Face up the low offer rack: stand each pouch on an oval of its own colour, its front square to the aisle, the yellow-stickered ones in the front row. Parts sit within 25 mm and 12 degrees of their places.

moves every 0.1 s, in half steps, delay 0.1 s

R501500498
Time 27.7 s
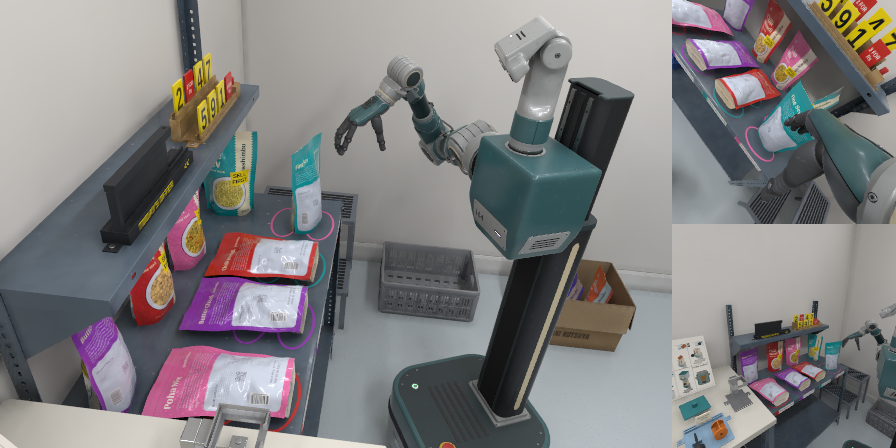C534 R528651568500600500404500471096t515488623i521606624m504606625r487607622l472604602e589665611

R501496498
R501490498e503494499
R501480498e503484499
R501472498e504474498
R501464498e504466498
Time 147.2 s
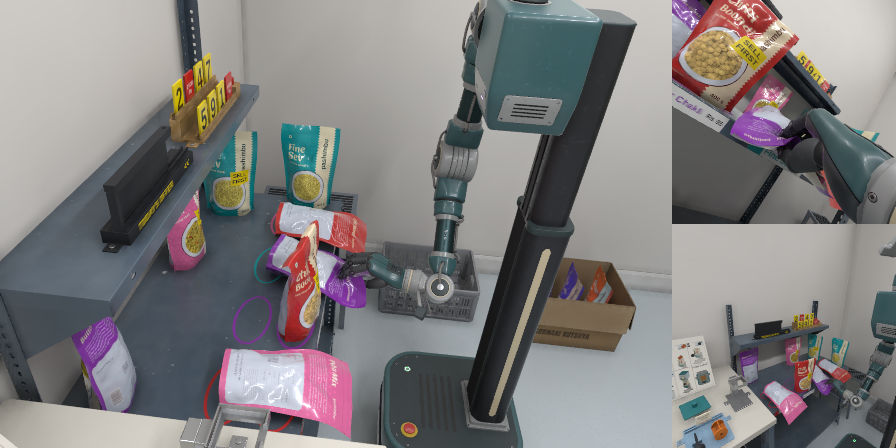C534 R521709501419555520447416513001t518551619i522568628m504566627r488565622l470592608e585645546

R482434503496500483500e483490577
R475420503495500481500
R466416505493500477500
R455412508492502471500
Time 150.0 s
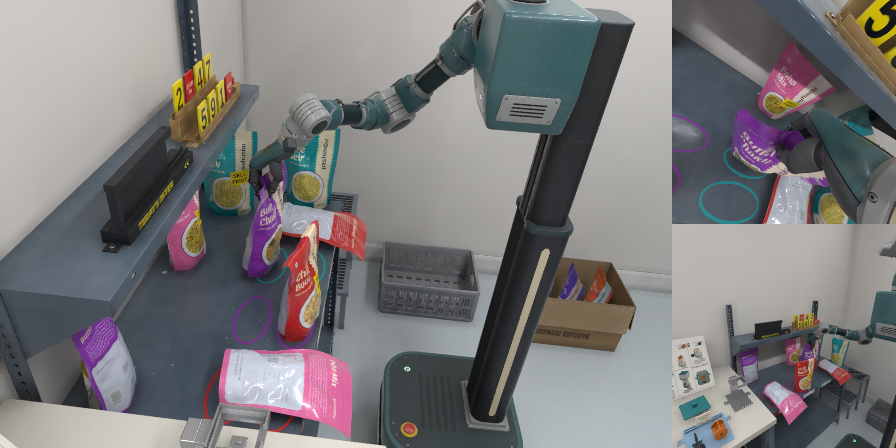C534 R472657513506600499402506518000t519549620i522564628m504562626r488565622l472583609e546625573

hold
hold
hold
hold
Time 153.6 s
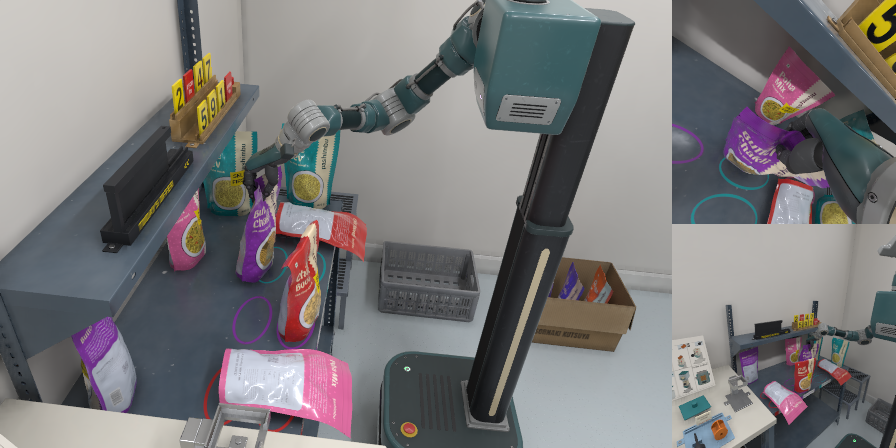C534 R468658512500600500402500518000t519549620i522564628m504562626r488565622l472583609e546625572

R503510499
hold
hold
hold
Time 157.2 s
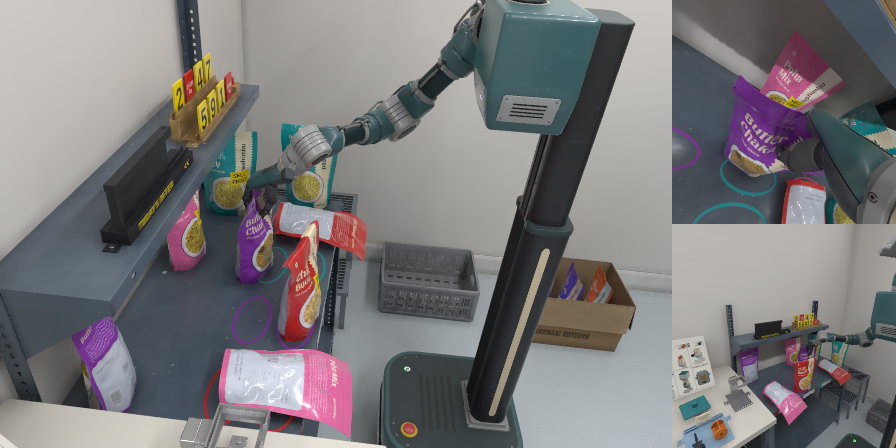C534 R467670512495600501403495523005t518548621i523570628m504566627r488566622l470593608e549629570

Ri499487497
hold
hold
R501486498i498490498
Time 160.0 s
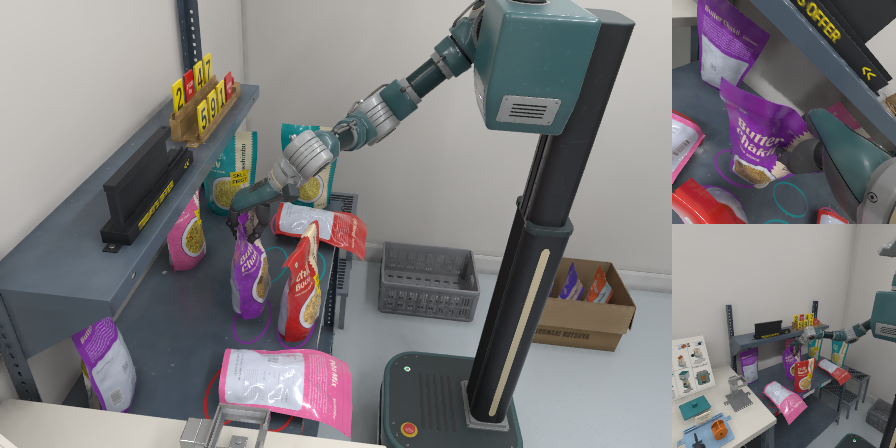C534 R468655466494600500400494503003t516546622i521563628m504563626r488566622l470593608e532619541

hold
R500510496e491492499
R502524489500502500500e487486499
R501538487e484484495
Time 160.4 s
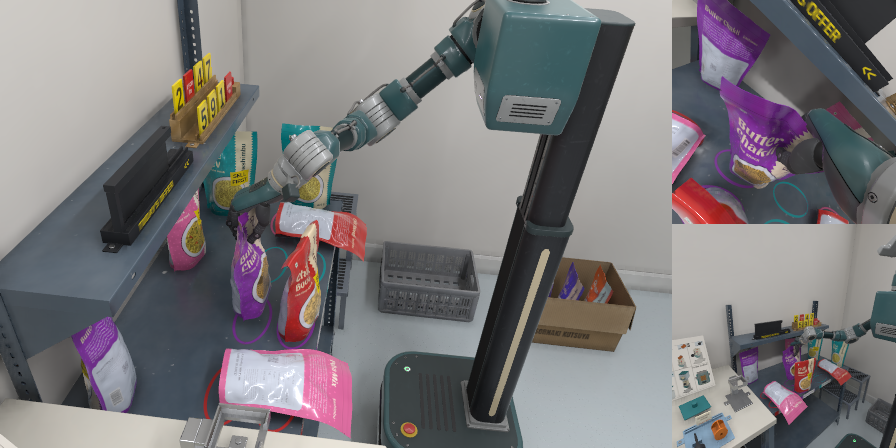C534 R468656466494600500400494503003t516546622i521563628m504563626r488566622l470593608e532619541

R502540485498502499500e488484493
R501538491e491488495
R499530497e493492496
R494520506e492492502
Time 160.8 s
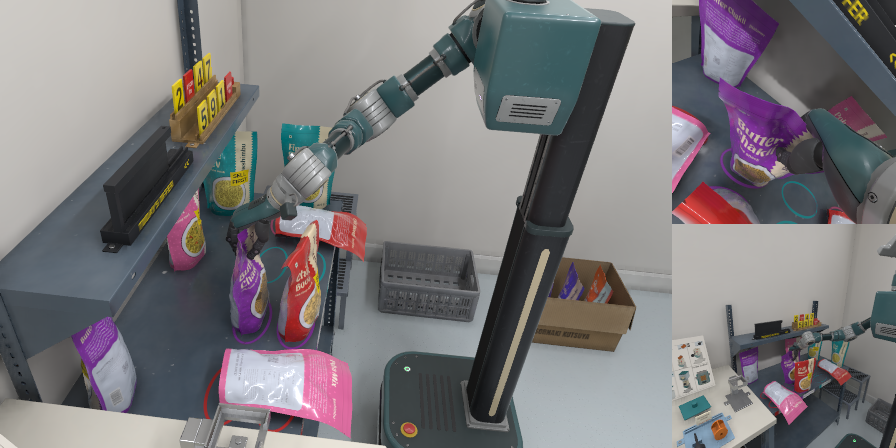C534 R468664463495600500400495505003t516546622i521563628m504563626r488566622l470593608e529616540

R491514511e490488505
R486510515e488486509
R482508517e487486511
R483508516e488486509
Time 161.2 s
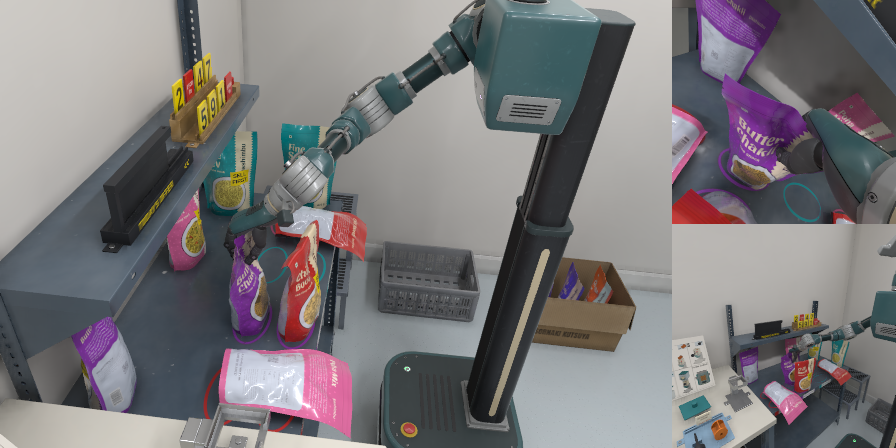C534 R466668465495600500400495505002t516546622i521563628m504563626r488566622l470593608e528614541

R488510512e490488505
R494510506e494494501
R498510503e499500497
R502508501e502502497
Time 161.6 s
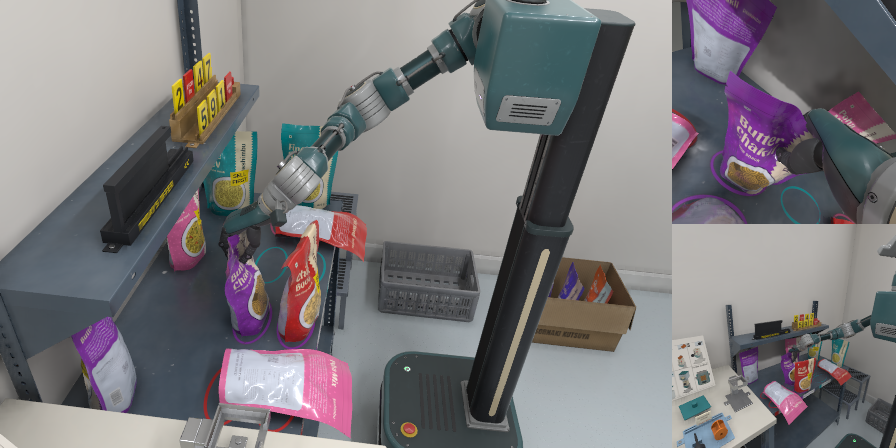C534 R462670468495600500400495504002t516546622i521563628m504563626r488566622l470593608e526612543

Re501500498
hold
hold
hold
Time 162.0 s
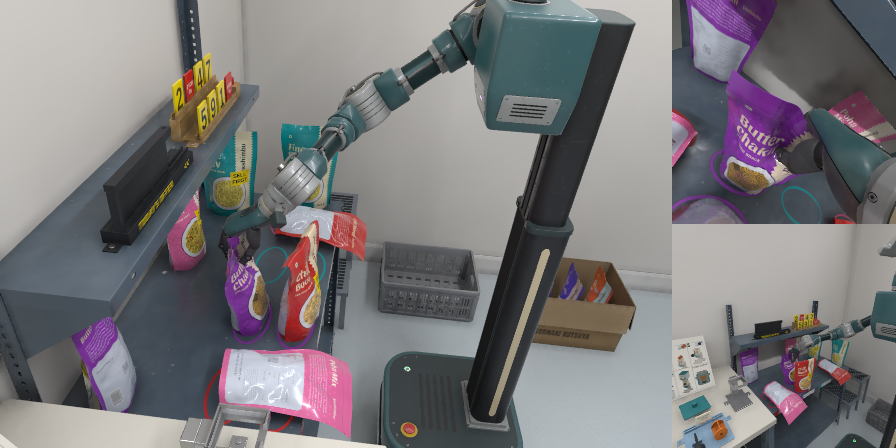C534 R462671468495600500400495504002t515546622i521563628m504563626r488566622l470593608e526612543

hold
R511492505502502501500t499482503i500500497m500499499r500498499l503472501
R520486510t500473503i500509498m500505499r500503499l502478501
R523486512t500466501i500514496m500513498r500509500l502491499
R519492512t500475500i500517499m500516500r500512500l500511499
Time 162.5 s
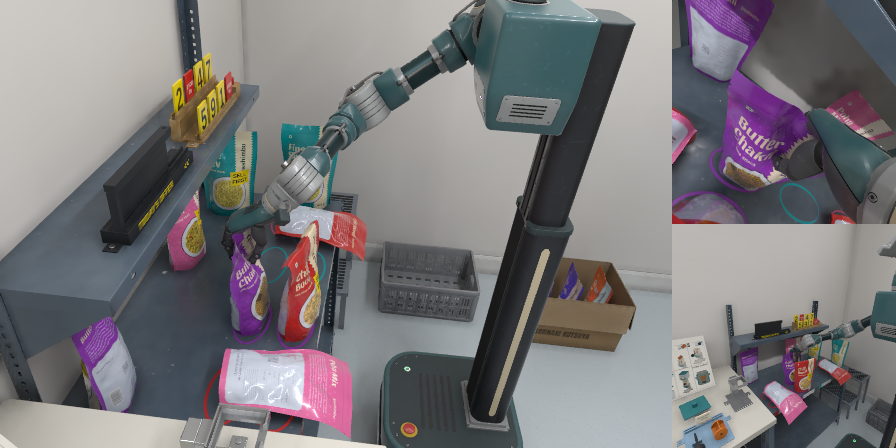C534 R465670469495600501400494505025t515527625i521567626m504566625r488567621l472571609e526612544

R511496505t500485499i500516500m500517500r500513501l500516500
R504496500t500489500i500516501m500517500r500515500l500513500
R501492498t500488500i500515501m500517500r500518500l501511498
R501484498t500488500i500512500m500514500r500517499l500510497
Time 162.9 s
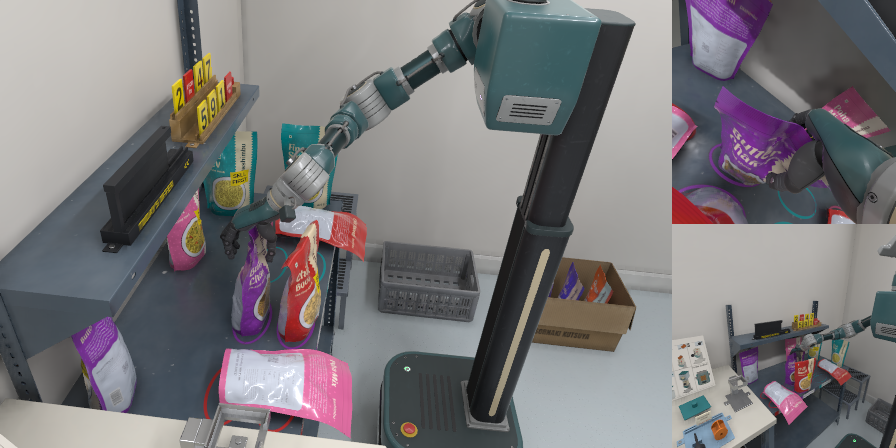C534 R466669470495600501400495505069t515504624i521589625m504588625r488585622l472590609e527613547

R501476498t500492500i500508500r500511500l500509496
R501474498
R503482499r500502500
R503492499
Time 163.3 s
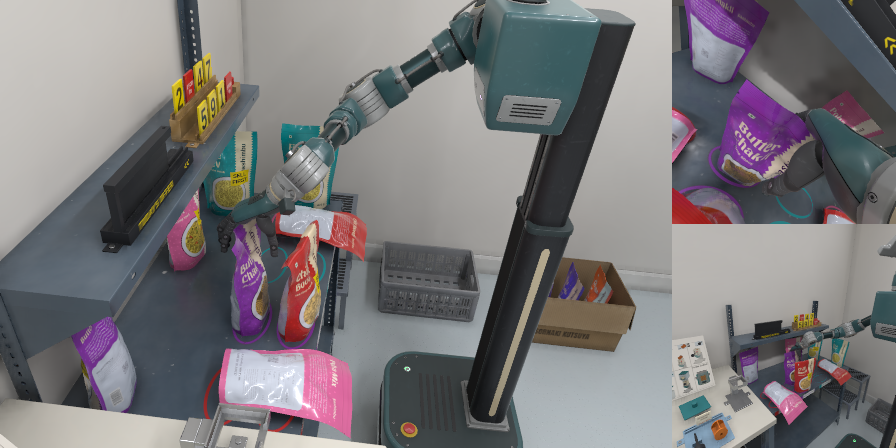C534 R466665470495600500400495505090t515494624i521599625m504599625r487599622l472600605e526612547

hold
hold
hold
hold
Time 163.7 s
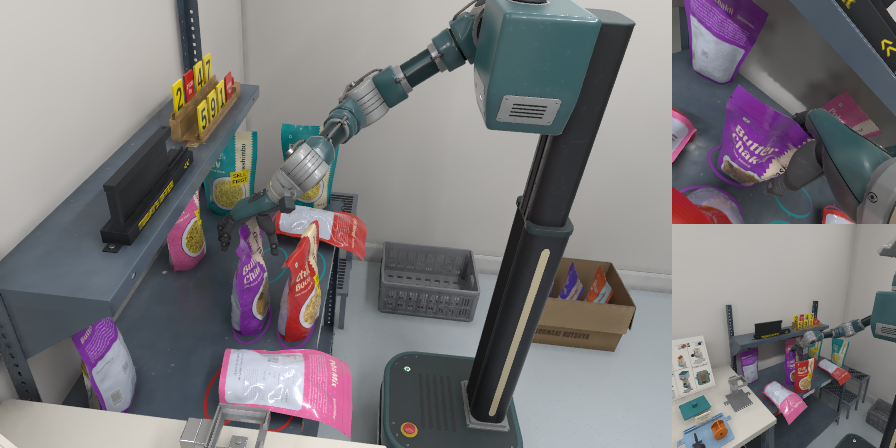C534 R466664470495600501400495505090t515494624i521599625m504599625r487600622l472600605e526611548

hold
hold
hold
hold
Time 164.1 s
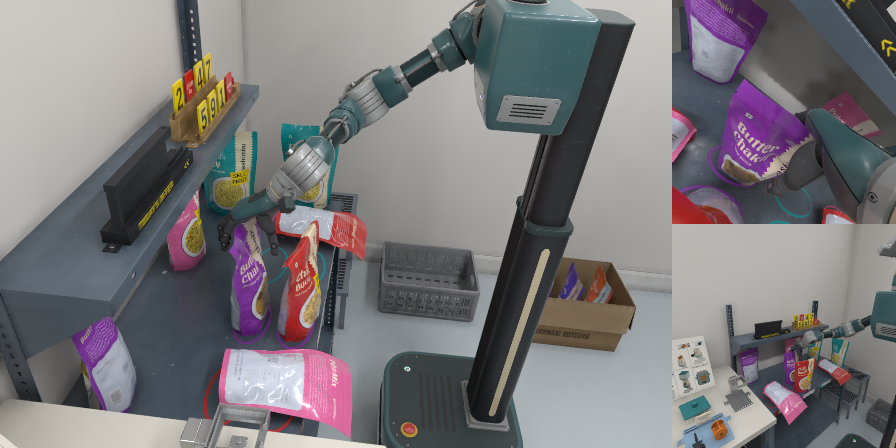C534 R466664470495600501400495505090t515494624i521599625m504599625r487600622l472600605e526611547

hold
hold
hold
hold
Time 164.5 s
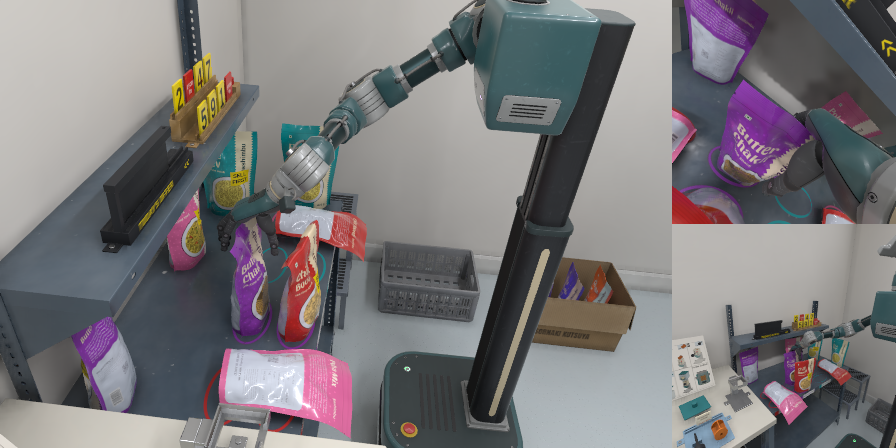C534 R466664470495600501400495505090t515494624i521599625m504599625r487600622l472600605e526611547

hold
hold
hold
hold
hold
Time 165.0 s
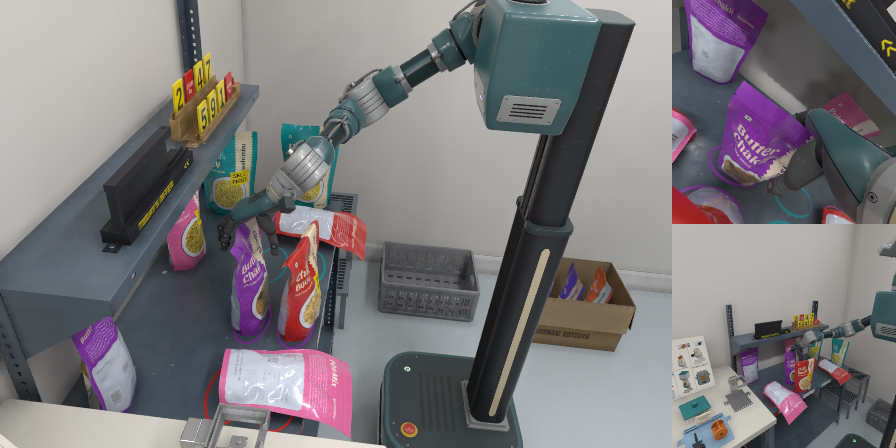C534 R466664470495600501400495505090t515494624i521599625m504599625r487600622l472600605e526611547

hold
hold
hold
R501476498m500501500
R500450500t500495499i500506499m500507500r500506500l499504498e486480508
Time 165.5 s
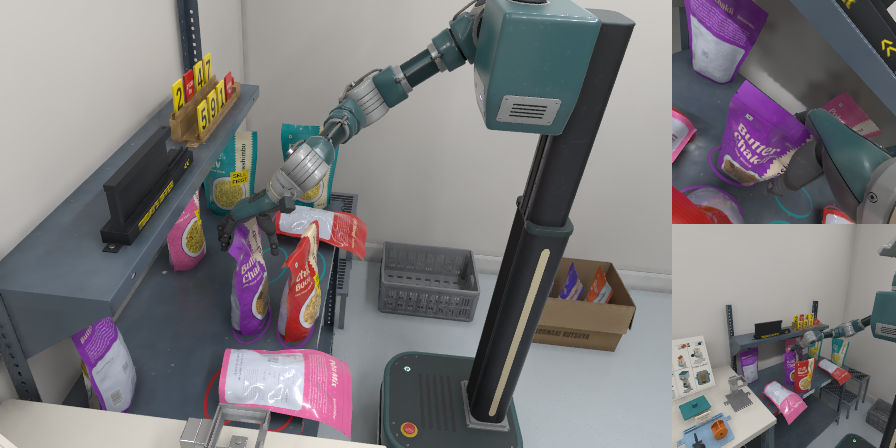C534 R467664470495600501400495505090t515494624i521599625m504599625r487600622l472600605e526611547

R501418503499500502500t500491497i500509497m500510499r500510498l500506497e477468514
R504404509499502502500l500505497e477464519
R509406531499506502500l500504497
R516426559501514503500l500503498
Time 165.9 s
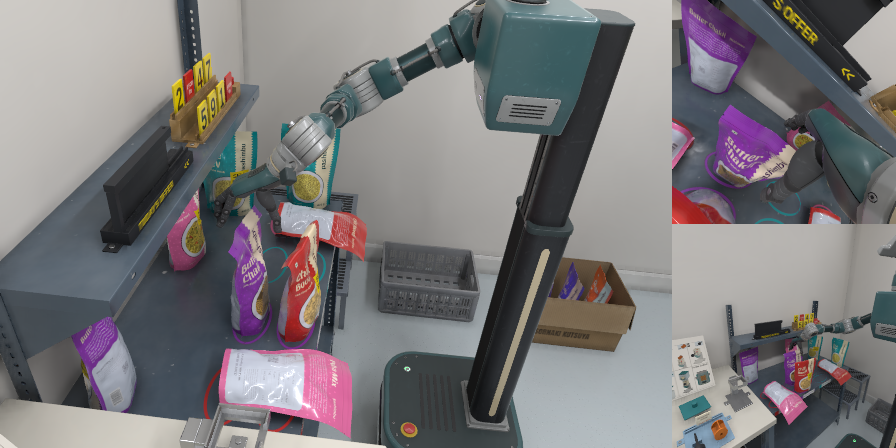C534 R467648472494600500400494506096t515486622i521605624m504608624r487609620l472604602e522606550

R524456595503522507500
R531480618504526509500e523506589
R534498636504530509500e533508603
R535502641505532510500l499502499e542506603
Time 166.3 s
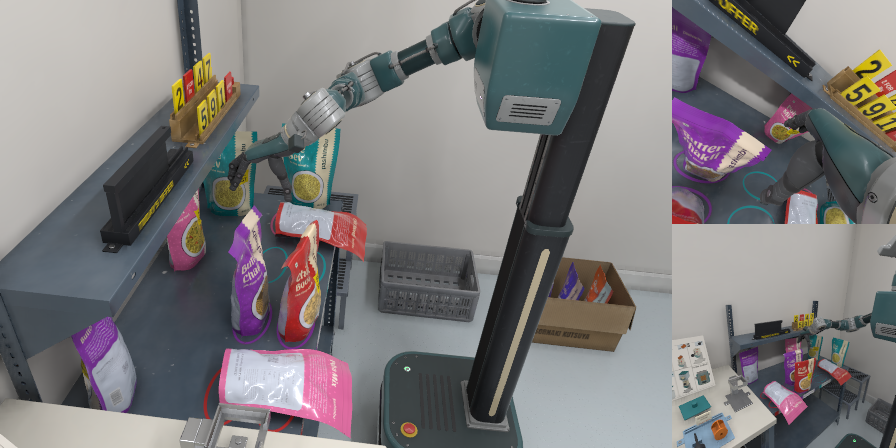C534 R471640491489599502403488521096t515485621i521604625m504609624r487610620l473606601e524605564

R537504642505532510500e549506600
R538506641505532510500e555502597
R535506641507532511500l500501499e557496594
R535504641508532510500e562490590
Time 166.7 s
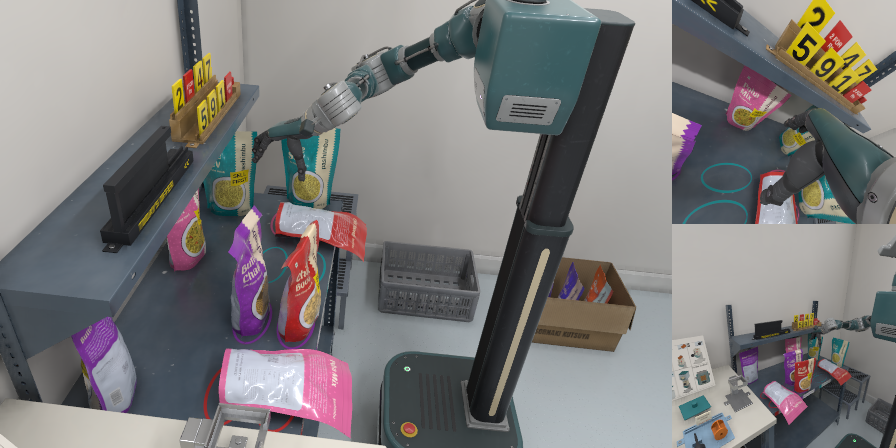C534 R478641520482598507411481541096t515485621i521604625m504609624r487610620l472607600e533606584

R534504640508532510500l500501499e565486585
R533504638508534510500l499503498e567482579
R524510630510534511500e559482564
R512516618513534513500e549486546
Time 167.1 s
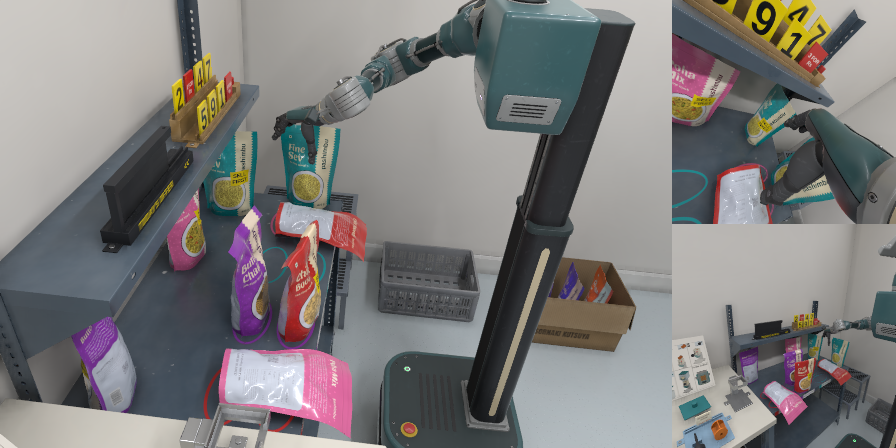C534 R484642549478596516424473559096t515485621i521604625m504609624r487610620l472606601e547603601

R487532598518534516500e525502517
R467542581522536518500e500516488
R450554563526536518500e480530464
R440554555526536518500e468532450
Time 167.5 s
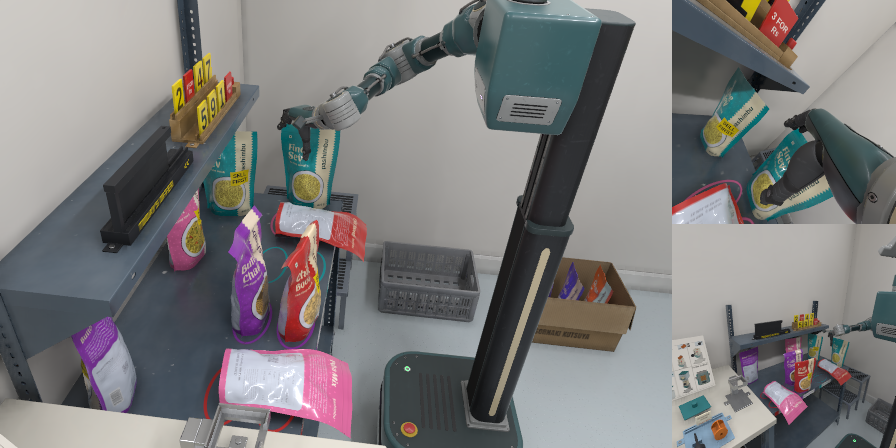C534 R480648569474590533444457571096t515485621i521604625m504609624r487610620l472607601e552603606

R436550543526530516500
R431540535520524513500
R428530522516514508500
R424520512510508506500
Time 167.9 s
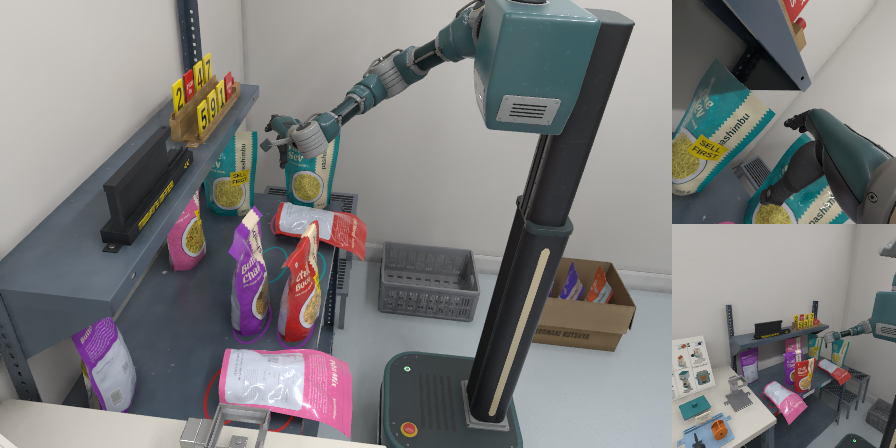C534 R466658579474581552464441572096t515485621i521604625m504609624r487610620l472607600e545609595

R428512503507502504500
R433508499e461494453
R441504497502498501500
R448502494
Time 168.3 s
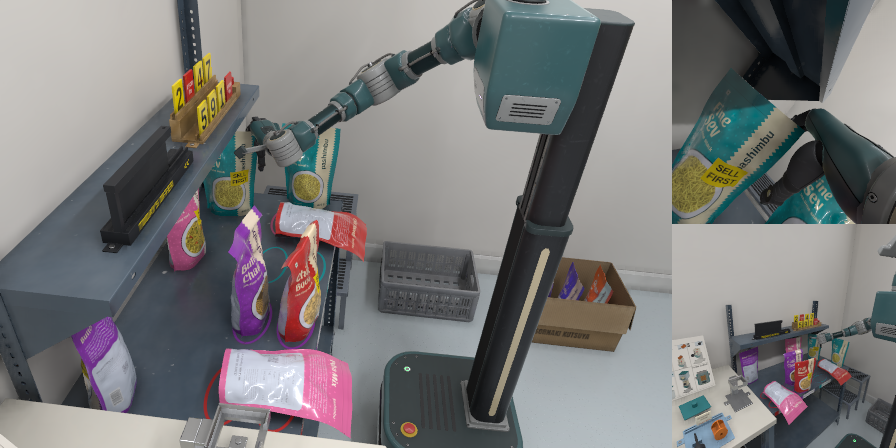C534 R452660580473578557466437570096t515485621i521604625m504609624r487610620l472607600e538610585

R459502494
R471500494
R486498496500498500500
hold
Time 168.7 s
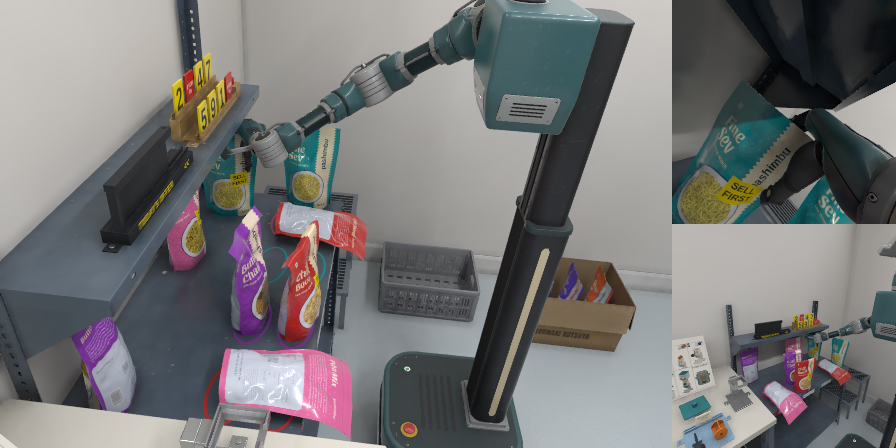C534 R444661580473578557466437570096t515485621i521604625m504609624r487610620l472607600e533610578

R501498498
hold
hold
hold
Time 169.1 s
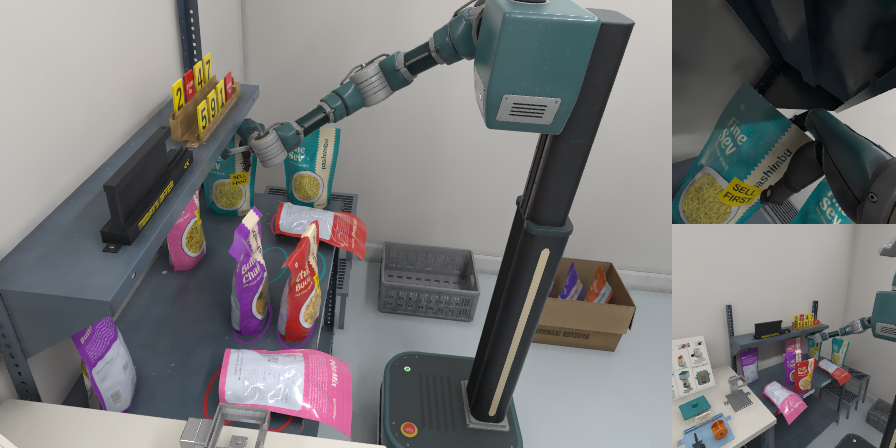C534 R444661580473578556465437570096t515485621i521604625m504609624r487610620l472607600e532609578

hold
R496502500497498501500t500503502i500495501m500495501r500497502l500494504
R486506501t500508503i500495501m500490501r500491502
R477512503494498499500t500511503i500497500m500489501r500488501
R473514502490498496500t500509502m500494501r500494500l500496502
